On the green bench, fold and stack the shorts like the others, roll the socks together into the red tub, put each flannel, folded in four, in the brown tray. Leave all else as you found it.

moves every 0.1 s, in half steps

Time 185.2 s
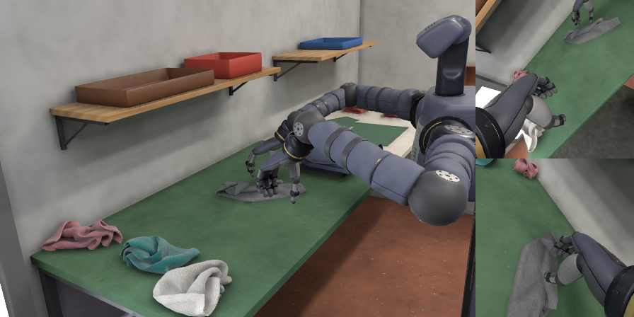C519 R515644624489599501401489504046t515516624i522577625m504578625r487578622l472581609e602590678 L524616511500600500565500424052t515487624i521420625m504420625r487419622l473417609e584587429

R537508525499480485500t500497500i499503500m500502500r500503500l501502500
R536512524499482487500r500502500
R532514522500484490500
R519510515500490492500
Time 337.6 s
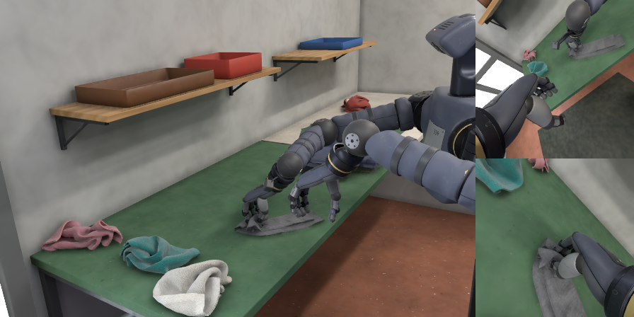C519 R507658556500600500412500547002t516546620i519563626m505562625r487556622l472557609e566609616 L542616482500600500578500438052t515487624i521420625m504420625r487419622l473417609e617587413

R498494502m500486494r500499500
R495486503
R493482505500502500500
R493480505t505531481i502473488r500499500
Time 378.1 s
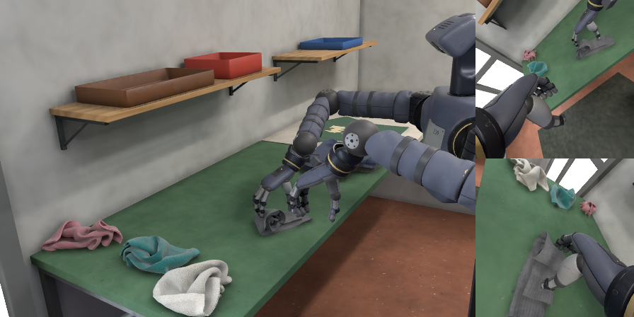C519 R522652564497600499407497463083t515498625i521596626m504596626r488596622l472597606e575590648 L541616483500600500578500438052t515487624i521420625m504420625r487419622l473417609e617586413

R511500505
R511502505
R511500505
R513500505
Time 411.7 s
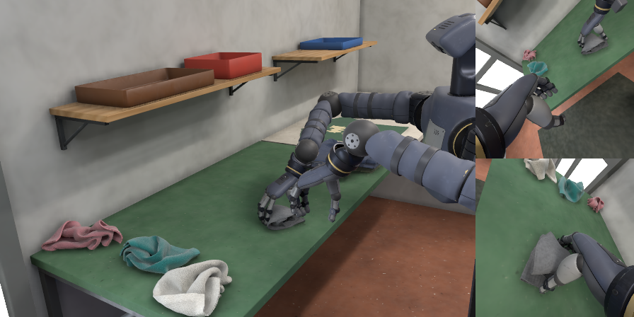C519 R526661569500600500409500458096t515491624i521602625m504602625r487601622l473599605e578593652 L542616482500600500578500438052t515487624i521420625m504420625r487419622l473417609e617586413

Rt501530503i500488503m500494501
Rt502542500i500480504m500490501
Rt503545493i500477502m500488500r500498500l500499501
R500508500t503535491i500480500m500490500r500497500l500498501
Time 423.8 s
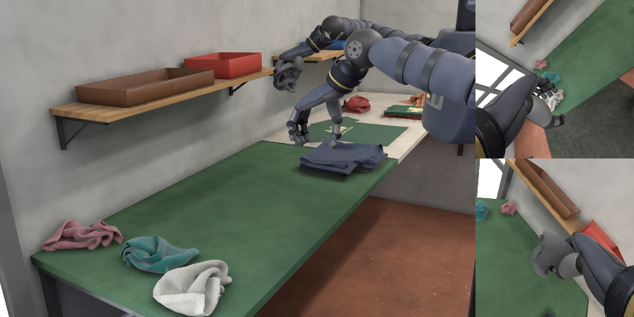C519 R536563616477597504404477516007t513537624i521560626m504559626r487556622l472555609e613534679 L542572483500600500578500438052t515487624i521420625m504420625r487419622l473417609e616545413

R500462500e500454500 L500462498e498456500
R500458498t503516494i499490497m500495498e498452498 L498458500e498452502
R498456498e498452498 L498460498e498454502
R498460498e498456498 L500462498e498458500
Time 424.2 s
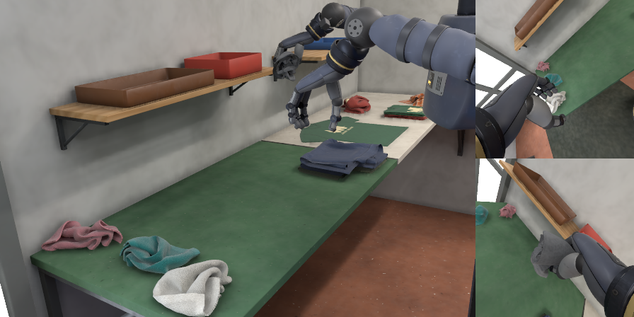C519 R536553616477597504404477516007t513537624i521560626m504559626r487556622l472555609e613524679 L541563483500600500578500438052t515487624i521420625m504420625r487419622l473417609e616536414

R500464498e500458500 L500466498e498460500
R500460500e500454500 L500460500e498456502
R498456500e500450500 L498456500e498452502
R500458500e500452498 L500458500e498452502
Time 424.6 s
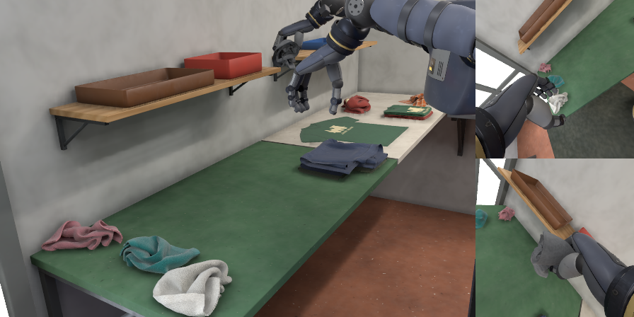C519 R536544616477597504404477516007t513537624i521560626m504559626r487556622l472555609e613515679 L541554483500600500578500438052t515487624i521420625m504420625r487419622l473417609e616527413

R500464498e500458500 L500464498e500458500
R500464498e498458500 L500464498e500458500
R498466498e500454500 L498468498e500456500
R498472498e500458500 L498472498e500458500
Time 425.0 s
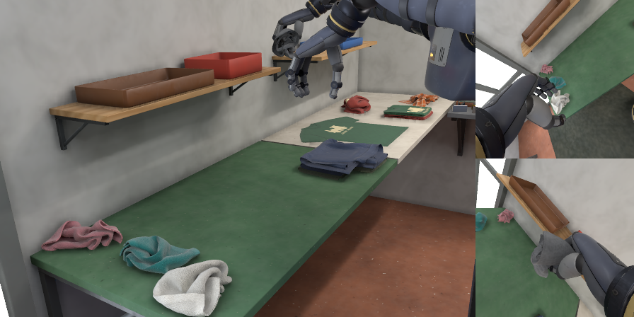C519 R536536616477597504404477516007t513537624i521560626m504559626r487556622l472555609e613507679 L542546483500600500578500438052t515487624i521420625m504420625r487419622l473417609e616518413

R498480498e500470500 L500480498e500470500
R500488500e500482500 L500490500e500484502
hold
hold
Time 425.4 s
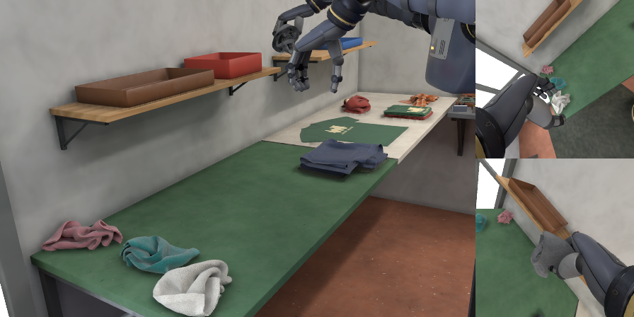C519 R536534616477597504404477516007t513537624i521560626m504559626r487556622l472555609e613503679 L542544483500600500578500438052t515487624i521420625m504420625r487419622l473417609e617514413

R498502498
hold
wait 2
R492500519500504500500
R483496539500506502500
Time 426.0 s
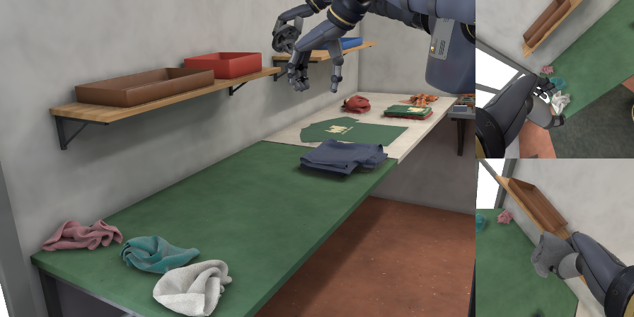C519 R535534617477597504404477517007t513537624i521560626m504559626r487556622l472555609e613503679 L542543483500600500578500438052t515487624i521420625m504420625r487419622l473417609e617514413

R477496550500506502500
R476496554502506502500
R475494556502506502500t503516495
R473494557500506502500
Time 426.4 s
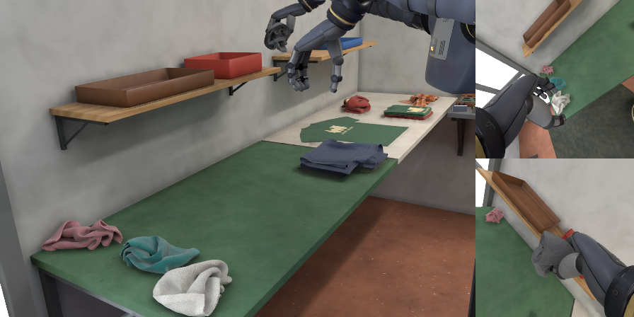C519 R530533629476597505405475521007t513537624i521560626m504559626r487556622l472555609e618506682 L542543483500600500578500438052t515487624i521420625m504420625r487419622l473417609e617514413

R468496559500506500500
R466496562502508500500
R463496565502508502500t503515495r500497499
R460498569502508502500i499491497e506496501
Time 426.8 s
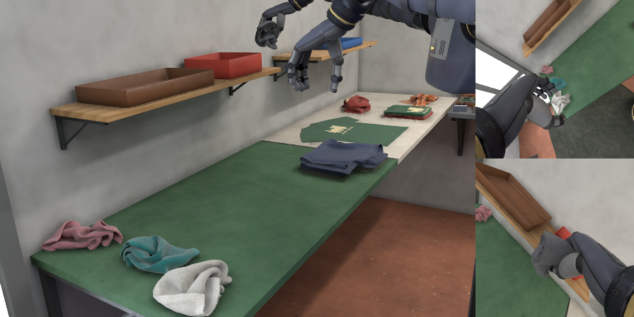C519 R523531642476597507407475526007t513537624i521560626m504559626r487556622l472555609e620507683 L542543483500600500578500438052t515487624i521420625m504420625r487419622l473417609e617514413

R456500570500510502500t503514495
R454500570500510502500
R452500569502510502500m501496498
R451502571502510502500
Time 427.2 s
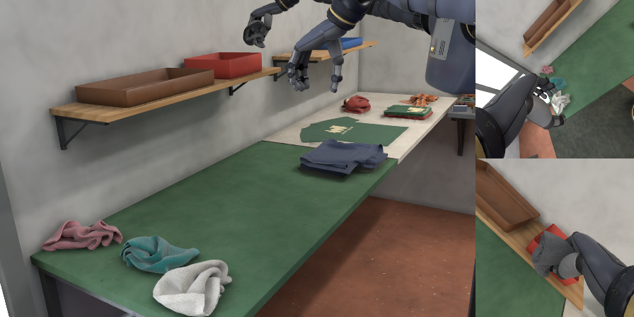C519 R513531658476597508409474532008t513537624i521560626m504559625r487555622l472555609e618507682 L542543483500600500578500438052t515487624i521420625m504420625r487419622l473417609e617514413

R449502571500510500500t503516495m501495498
R450502569500508500500t504517494i500490497m500495498
R452502561502508502500t504518494e470490487
R453502555502508502500e469488485
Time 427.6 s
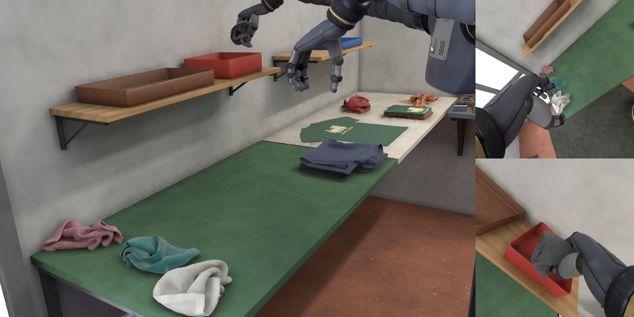C519 R503531673476597510411474538007t513537624i521560626m504559625r487555622l472555609e613507680 L541543483500600500578500438052t515487624i521420625m504420625r487419622l473417609e617514413

R457500548502508500500e465490482
R458502542500508500500t503516494e464492480
R460512534t503516495
R462524531t503515495
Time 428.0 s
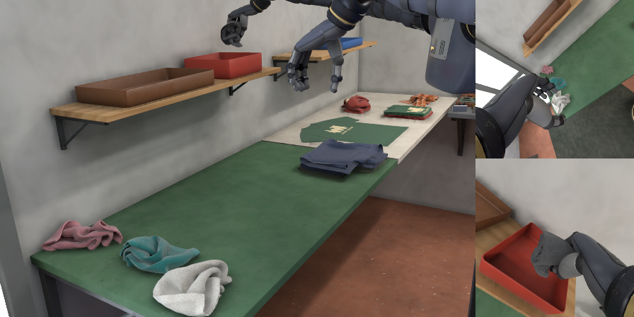C519 R494532682477597511413475542007t513537624i522560626m504559625r487555622l472555609e605505676 L542543483500600500578500438052t515487624i521420625m504420625r487419622l473417609e617514413

R465536527i499491497
R470538524
R482526515t503514495m500496498
hold
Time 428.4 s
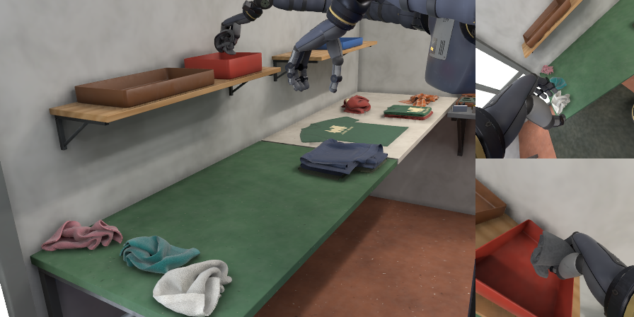C519 R487539688477597511413475542007t513537624i521559626m504559625r487555622l472555609e600508673 L541543483500600500578500438052t515487624i521420625m504420625r487419622l473417609e617514413

hold
Rt504515495
Rt504517494i499490496m501495498
Rt504518493
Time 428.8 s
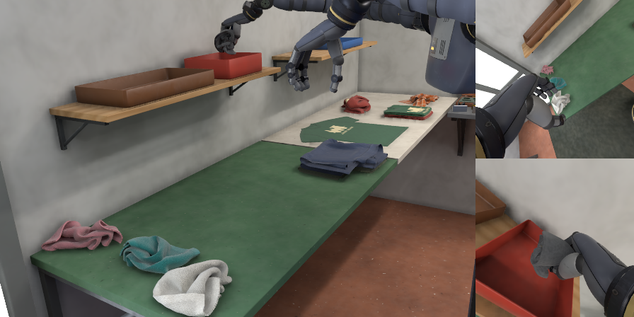C519 R488538688477597511413474542007t513536624i521559626m504559625r487555622l472555609e600508673 L542543483500600500578500438052t515487624i521420625m504420625r487419622l473417609e617514413

hold
R496506499t504520493i499489496m500494498
R496508501500502498500t504523492i499487496
R496510501t505523491m500493498
